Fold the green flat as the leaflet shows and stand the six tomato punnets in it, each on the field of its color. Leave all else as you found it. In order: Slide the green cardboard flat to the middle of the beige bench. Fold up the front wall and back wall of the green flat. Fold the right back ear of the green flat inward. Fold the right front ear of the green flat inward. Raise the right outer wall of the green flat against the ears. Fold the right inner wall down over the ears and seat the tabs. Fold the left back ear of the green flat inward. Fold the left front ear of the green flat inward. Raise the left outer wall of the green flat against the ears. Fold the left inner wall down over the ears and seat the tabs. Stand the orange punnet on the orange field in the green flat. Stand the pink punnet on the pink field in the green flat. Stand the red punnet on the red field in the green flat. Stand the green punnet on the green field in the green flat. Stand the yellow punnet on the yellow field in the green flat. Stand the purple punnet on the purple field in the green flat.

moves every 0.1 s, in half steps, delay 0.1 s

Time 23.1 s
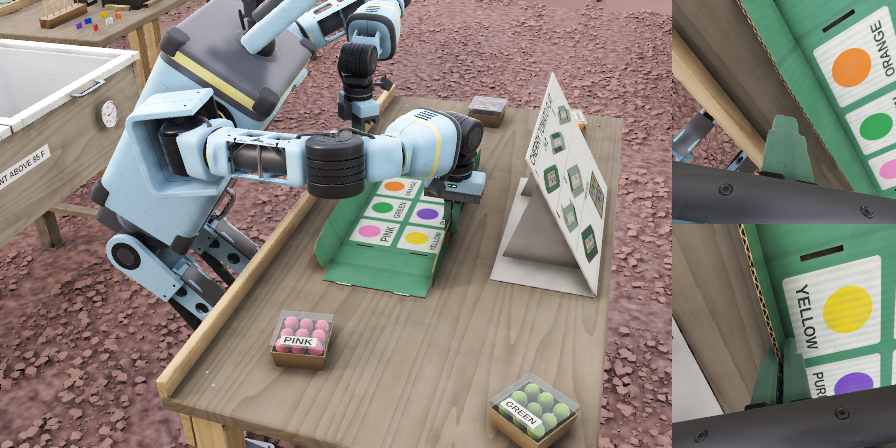C532 R548705563498600501405498532002e491639511 L504692632498600496541497409000e525619705

L520530579501538504500e469538587
L524548570501538504500e473550572
L531556556503540503500e481546553
L550538521503540503500
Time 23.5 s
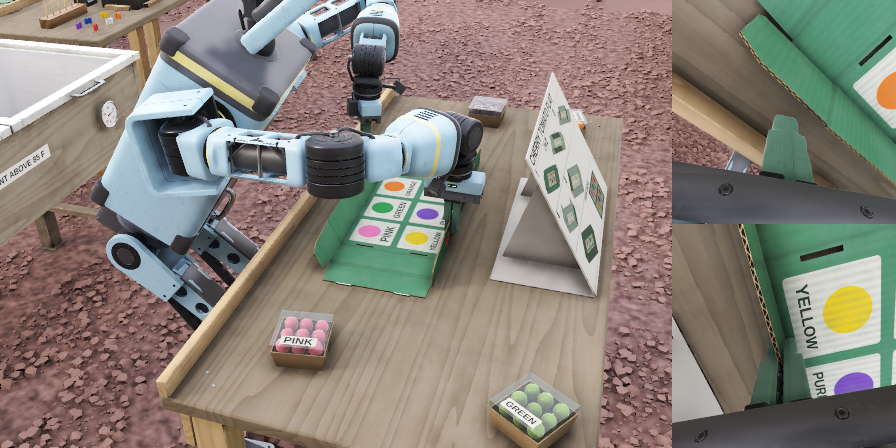C532 R548705563498600501405498532002e491638511 L508700649494600498514498401000e519629725

L569516486501538504500
L575504462500538502500
L572504447500538502500e537496436
L549506427503534503500
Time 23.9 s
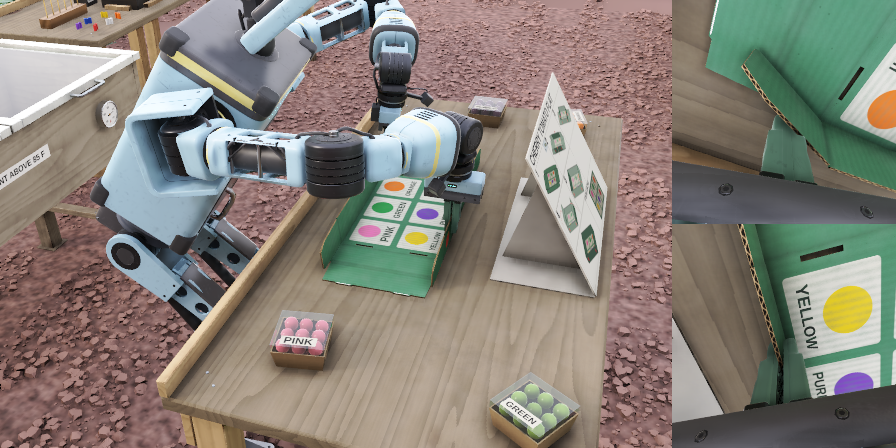C532 R547705563498600501405498533002e491639511 L523702646492600500484499401000e521633723

L522504415502528502500
L491502418500516500500
L467500430
L451500450e512488452
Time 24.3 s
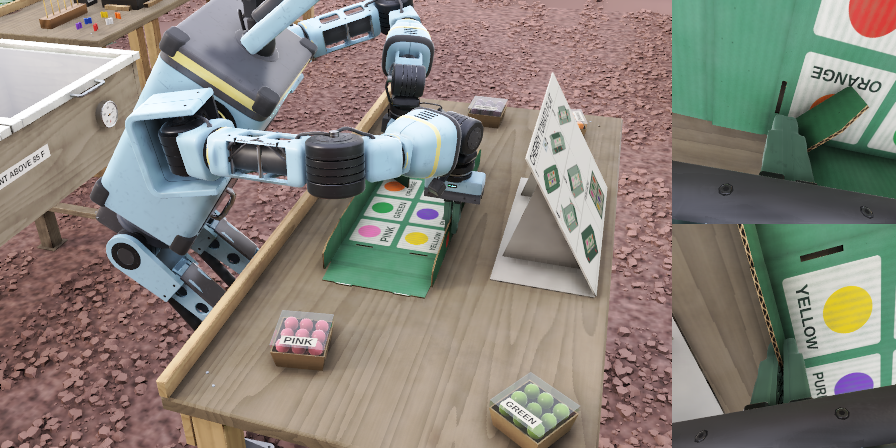C532 R547705563498600501406498533002e491638511 L525703630490599504468500405000e529632705

L454496470498498498500
L492466492495500489500
L536438506494500481500
L570444509495500487500
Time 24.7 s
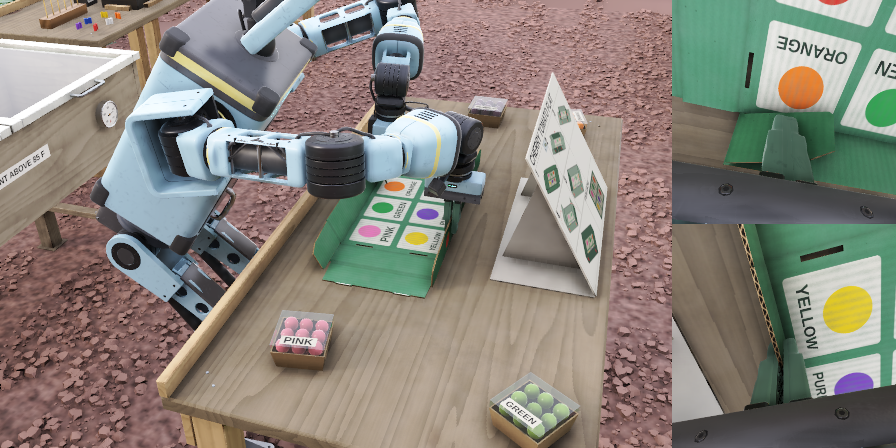C532 R547705563498600501405498533002e491638511 L520698624497600501468500405000e530629698

L587468503e494492512
L597488500e502504498
L600496498e506508488
L600502498
